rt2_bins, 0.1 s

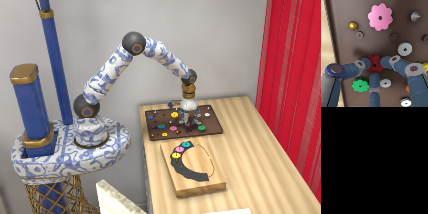R 522 104 876, 1 1 -100, 44 90 1, 21, tips 0 -16 147, 18 10 147, -17 10 147. Base. Camera 245 -1366 1871, 8 85 -52, 99 -12 -4

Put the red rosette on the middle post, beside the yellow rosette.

0 125 120 136 128 128 131 243 128 128 128 128 128 128 128 128 128 128 128 128
